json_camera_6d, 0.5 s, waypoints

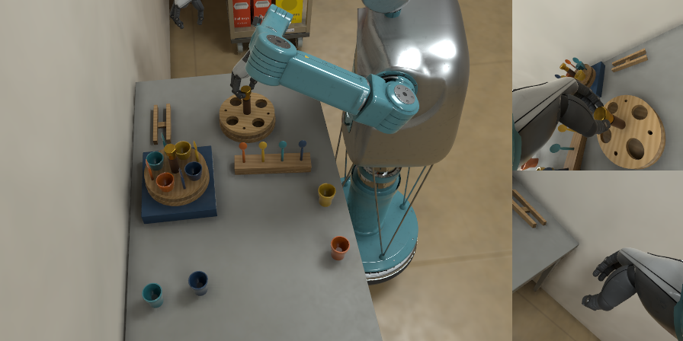R -218 -488 1631, 2 58 81, -98 17 -10, 44, tips 15 17 125, 21 76 126, 5 76 125. L -29 -238 1442, 2 58 81, 75 -54 37, 25, tips 15 -28 124, 21 -68 125, 4 -67 124. Base. Camera 1170, -2 -59 -81
{"right": {"position": [-0.218, -0.488, 1.631], "rotation": [0.198, 0.792, -0.577, -0.980, 0.174, -0.097], "gripper": 0.044, "thumb": [0.015, 0.017, 0.125], "index": [0.021, 0.076, 0.126], "middle": [0.005, 0.076, 0.125]}, "left": {"position": [-0.029, -0.238, 1.442], "rotation": [-0.656, -0.604, 0.452, 0.754, -0.542, 0.371], "gripper": 0.025, "thumb": [0.015, -0.028, 0.124], "index": [0.021, -0.068, 0.125], "middle": [0.004, -0.067, 0.124]}, "base": [0.000, 0.000, 0.000]}

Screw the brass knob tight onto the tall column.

{"right": {"position": [-0.218, -0.488, 1.631], "rotation": [0.198, 0.792, -0.577, -0.980, 0.174, -0.097], "gripper": 0.045, "thumb": [0.015, 0.017, 0.125], "index": [0.021, 0.076, 0.126], "middle": [0.005, 0.076, 0.126]}, "left": {"position": [-0.030, -0.235, 1.444], "rotation": [-0.125, -0.803, 0.583, 0.992, -0.113, 0.057], "gripper": 0.009, "thumb": [0.016, -0.042, 0.120], "index": [0.020, -0.059, 0.123], "middle": [0.004, -0.063, 0.123]}, "base": [0.000, 0.000, 0.000]}
